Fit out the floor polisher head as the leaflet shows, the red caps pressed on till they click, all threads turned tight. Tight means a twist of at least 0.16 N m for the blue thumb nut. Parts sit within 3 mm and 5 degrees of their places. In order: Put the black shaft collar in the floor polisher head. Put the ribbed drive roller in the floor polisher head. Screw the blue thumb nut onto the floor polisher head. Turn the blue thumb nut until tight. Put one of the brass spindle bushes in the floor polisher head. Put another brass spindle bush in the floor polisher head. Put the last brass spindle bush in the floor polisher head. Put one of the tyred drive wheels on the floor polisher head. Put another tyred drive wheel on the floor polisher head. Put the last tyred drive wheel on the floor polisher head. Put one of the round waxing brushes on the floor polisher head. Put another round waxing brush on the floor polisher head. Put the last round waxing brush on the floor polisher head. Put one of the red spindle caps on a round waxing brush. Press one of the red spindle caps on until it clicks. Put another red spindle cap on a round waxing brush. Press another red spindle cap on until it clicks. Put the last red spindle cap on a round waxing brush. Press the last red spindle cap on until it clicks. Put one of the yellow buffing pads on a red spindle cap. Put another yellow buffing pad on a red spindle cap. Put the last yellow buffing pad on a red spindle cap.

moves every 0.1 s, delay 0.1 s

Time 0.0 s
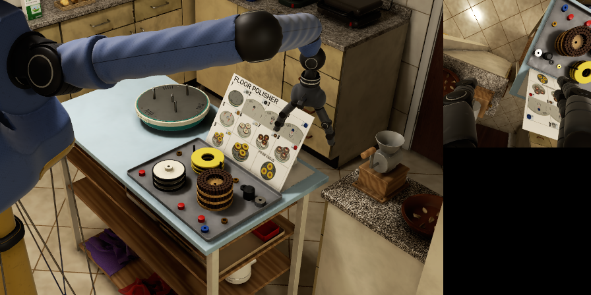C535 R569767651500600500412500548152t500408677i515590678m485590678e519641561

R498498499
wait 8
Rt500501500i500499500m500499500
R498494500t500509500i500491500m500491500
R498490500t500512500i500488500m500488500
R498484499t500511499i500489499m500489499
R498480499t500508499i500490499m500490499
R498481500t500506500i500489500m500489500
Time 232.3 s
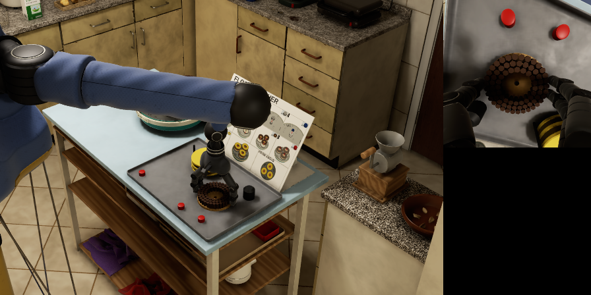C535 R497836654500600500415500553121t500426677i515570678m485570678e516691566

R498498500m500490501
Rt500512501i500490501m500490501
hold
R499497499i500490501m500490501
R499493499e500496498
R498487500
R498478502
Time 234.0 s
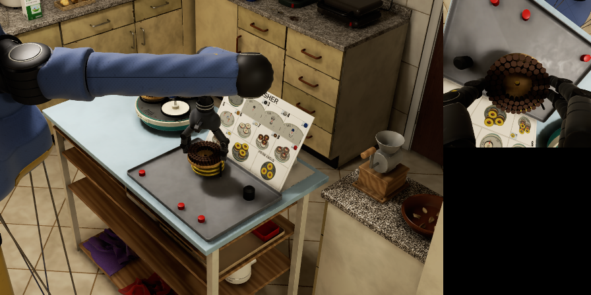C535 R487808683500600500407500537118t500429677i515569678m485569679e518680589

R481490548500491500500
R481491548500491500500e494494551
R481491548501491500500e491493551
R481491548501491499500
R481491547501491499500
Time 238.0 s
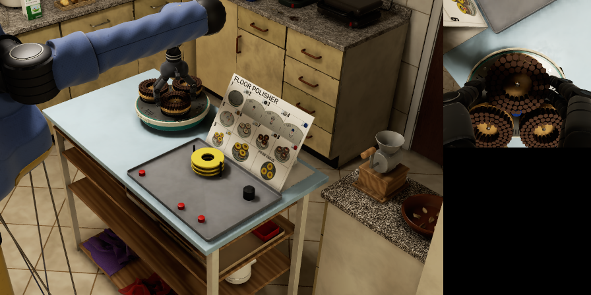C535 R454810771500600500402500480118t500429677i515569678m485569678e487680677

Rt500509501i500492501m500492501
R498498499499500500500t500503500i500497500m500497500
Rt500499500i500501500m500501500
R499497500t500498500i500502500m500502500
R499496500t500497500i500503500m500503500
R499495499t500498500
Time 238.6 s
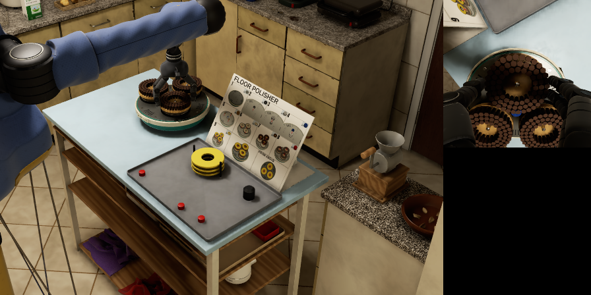C535 R454809771500600499402500480122t500427677i515571678m485571678e487680677

R499492499
R499489499i500501500
R498485500i500501500
R498483500i500501500m500501500e500490499
R498487500i500501500
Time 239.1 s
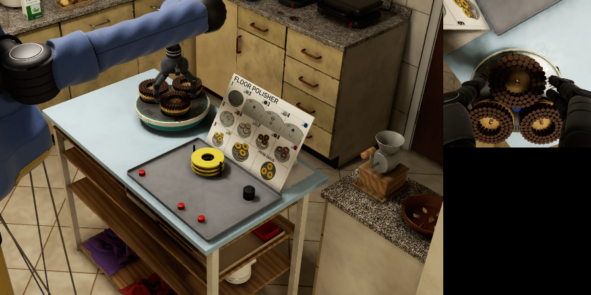C535 R454804771500600500402500480125t500425677i515573678m485573678e487677677

hold
hold
hold
hold
hold
R499493499t500509500i500493500m500493500
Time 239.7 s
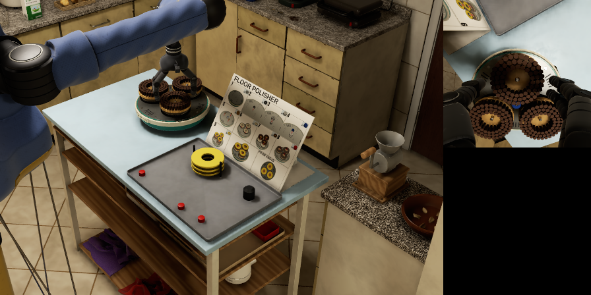C535 R454802771500600499402500480126t500425677i515573678m485573678e487675677

R499487497t500512500i500489500m500489500
R499483489t500511500i500489500m500489500
R500483480500502500500t500506500i500489500m500489500
R502488468500505500500t500504500i500489500m500489500
R503495459500507500500t500504500i500489500m500489500
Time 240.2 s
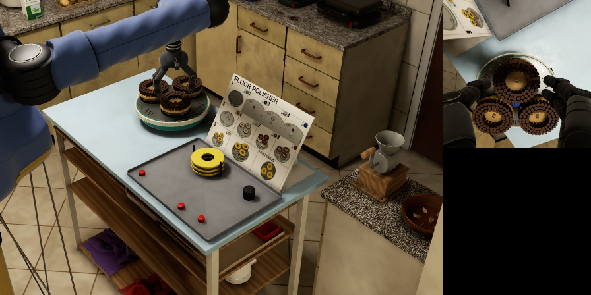C535 R455797767500600500402500482101t500437677i515561678m485561678e490671672

R504503453500509500500t500506500i500489499m500489499e523503464
R504508450499510500500t500508500i500488493m500488493e523506462
R504511449499510500500t500509500i500488488m500488488e521508462
R503513449499510501500t500509499i500487484m500487484
R503513450499510501500t500511491i500489489m500489489
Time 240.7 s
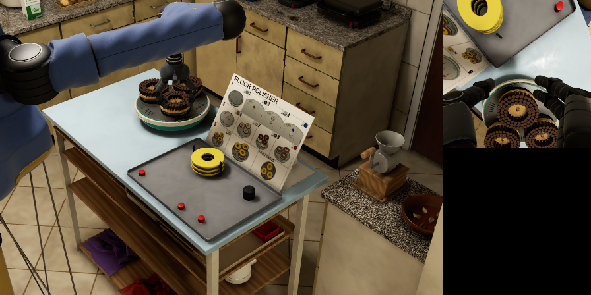C535 R458799741500600501400500498072t500447677i515541671m485541671e503673652

R503515450500510500500t500512486i500490494m500490494
R503515450500510500500t500512484i500491498m500491498e515511460
R504515450499510500500t500510490i500494499m500494499
R504515451499510500500t500508496i500496500m500496500
R503516450500510500500t500506499i500498500
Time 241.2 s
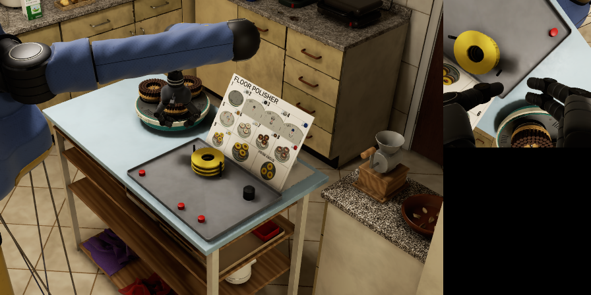C535 R461807714500600501401500517037t500466660i515525660m485526660e512678630

R504514450500510500500t500505500
R504514450500509501500t500504500e508509455
R504515451500509501500t500504500
R504514451499510500500t500505499i500498499m500497499
R503515450499510500500t500501499i500499499m500499499
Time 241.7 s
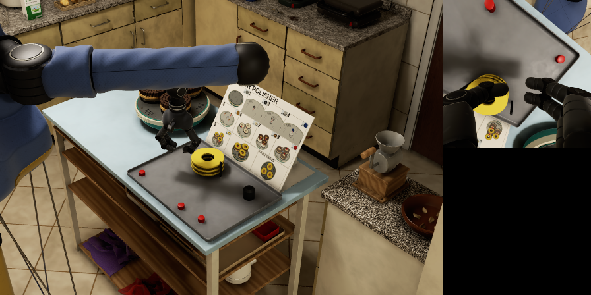C535 R464817687500600501406499535028t500474659i515524660m485524660e517684605

R503515451500510500500t500500501i500501500m500501500
R504516450500510500500t500499501i500501501m500501501e499507449
R504516451500510500500
R503516455500509500500
R502517459500508500500
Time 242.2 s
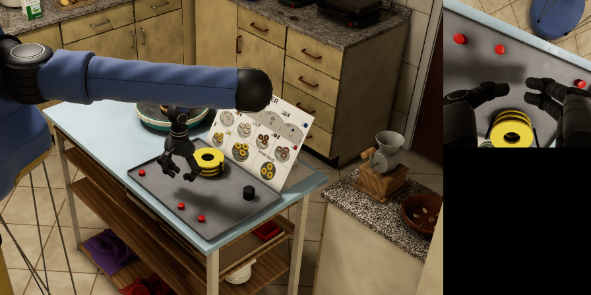C535 R467826660500600501415499552026t500475659i515524660m485524660e517689579

R502515466500507500500
R502513473500505500500
R500511481500503500500
R500510488
R499508494
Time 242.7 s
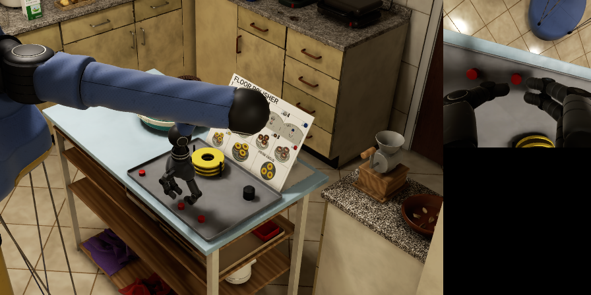C535 R469834643500600501421499562026t500475659i515524660m485523661e515693562

R499505498
R499502500
hold
hold
hold
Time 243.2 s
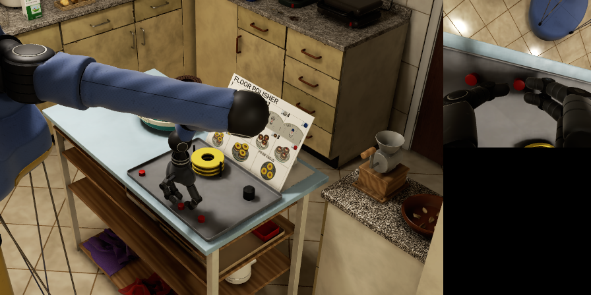C535 R469837642500600501421499562026t500475659i515524660m485523661e515694562

R498500500
R497502500
R497503500
R497503500
R497502500499500499500e500507499
R498501499e499507498
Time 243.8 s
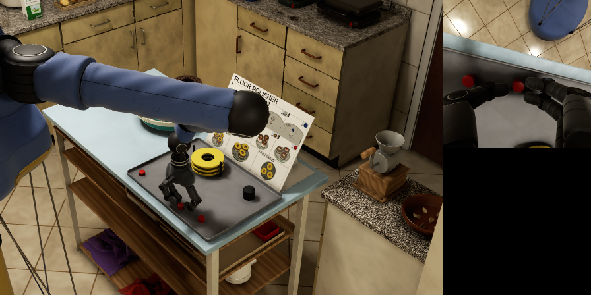C535 R468839642500600501421499562026t500475659i515524660m485523661e515695563

Re499503497
hold
hold
hold
R499499501501500500500t500506500i500495500m500494500
R499499501501500501500
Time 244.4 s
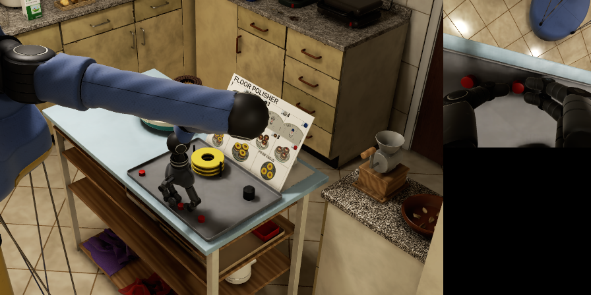C535 R468840642500600500421500562026t500475659i515524660m485523661e515696563

Ri500495500m500494500
Rt500503500i500495500m500494500
R498498501t500503500i500495500m500494500
Rt500503500i500495500m500494500
Rt500500499i500499499m500499499
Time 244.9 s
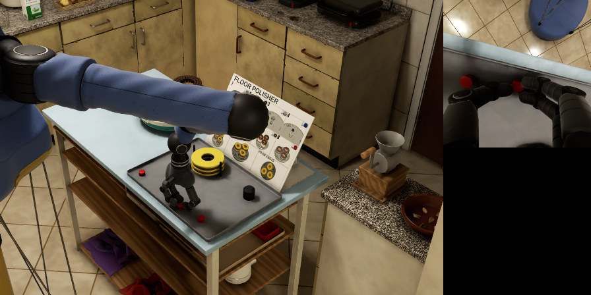C535 R468840642499600501421499562011t500482660i515516661m485514661e515696562

Rt500502498i500498498m500498498
R499499499t500504496i500497497m500497497
Rt500505497m500496498
hold
Ri500496498m500495498
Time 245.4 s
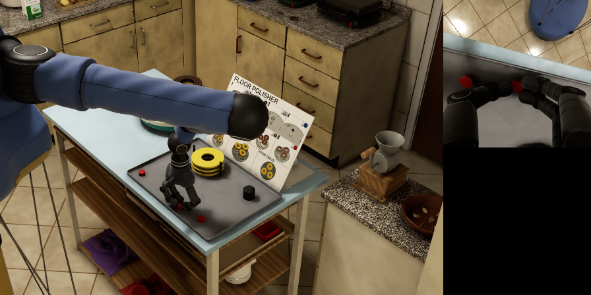C535 R468840642499600501421499562011t500481659i515516660m485514660e515696562

R498498500
R498493501
R498488504500499500500
R496484511500498500500
R494482519500496499500
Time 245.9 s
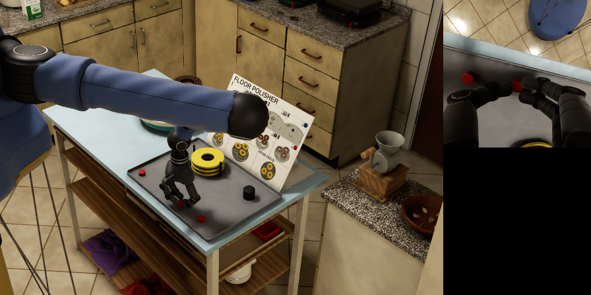C535 R468837643499600501421499561011t500481659i515516660m485514661e515696562

R491482529500493499500
R490482537499490500500e507495538
R488481543499487500500e506494547
R487482546500486500500e503494550
R487483546500486500500
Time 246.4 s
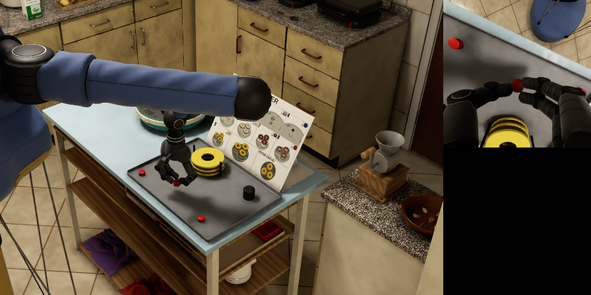C535 R463827662500600501411499546011t500481659i515516660m485514661e517694580

R487483547500486500500
R486484547500486499500
R487485548500486499500
R487485547500486500500e494490548
R487485548500486500500e492490548
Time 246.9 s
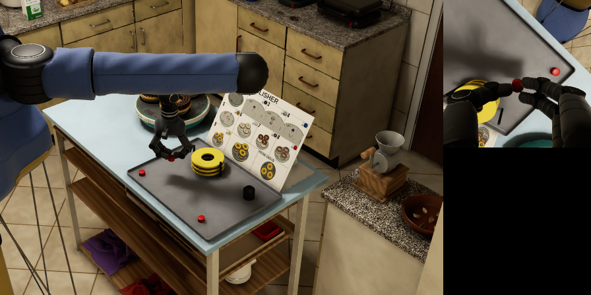C535 R457819688500600500402500521011t500481659i515516660m485514661e516691608

R487484548500486500500e491491545
R486484547500486500500
R487484547501486499500
R487486547501486499500
R487485548501486500500
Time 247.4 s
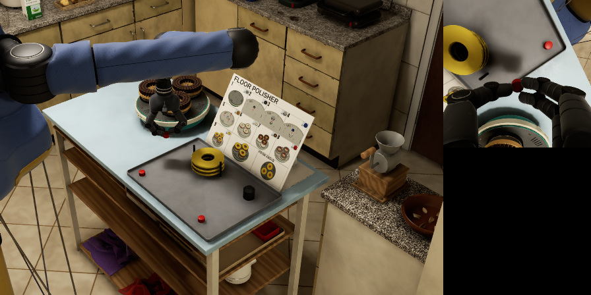C535 R450812715500600500400500494011t500481659i515516660m485514661e511685634

R486485548500486500500e484489541
R487485547500486499500
R487484548501486499500
R487484547501486500500
R487484547501486500500
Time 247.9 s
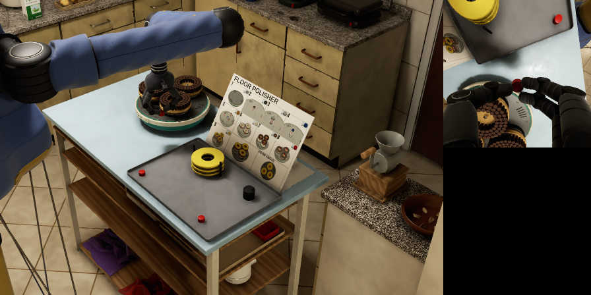C535 R443804741500600500405500468011t500481659i515516660m485514661e501680657

R486485547500486499500
R486486548500486499500e473490539
R486486548501486499500e472491537
R487487548501486500500e471491535
R486490548501486500500e469496536
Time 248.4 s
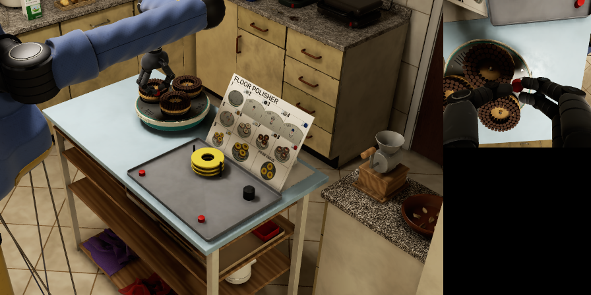C535 R436797768500600500418500443011t500481659i515516660m485514661e487675677

R486494548501486499500e467500536
R487499546501487499500e465501535
R488507540501488499500
R492513530501492499500
R494518520501496500500
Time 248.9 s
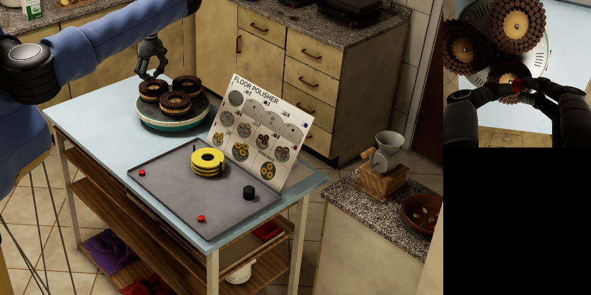C535 R430797792500600499434500425011t500481659i515516660m485514661e468673696

R496519510
R498515503
R499509500
R498506499
R498503499
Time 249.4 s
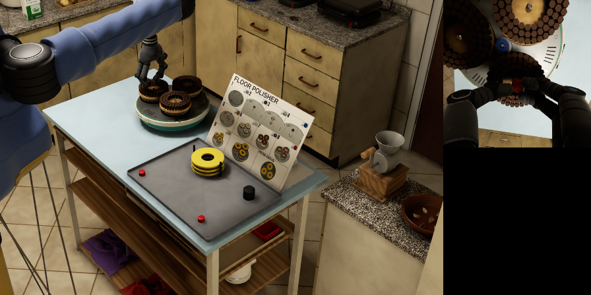C535 R429806796500600500435500424011t500481659i515516660m485514661e463679701

hold
Rt500506497i500496499m500495497
hold
hold
hold
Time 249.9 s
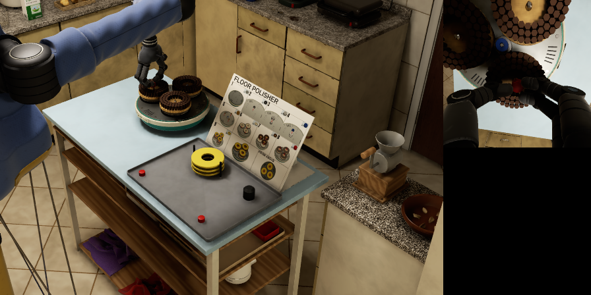C535 R429806796500600500435500424011t500481659i515516660m485514661e463680701

hold
R499499499
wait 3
R500499500
R501500501
R500500501
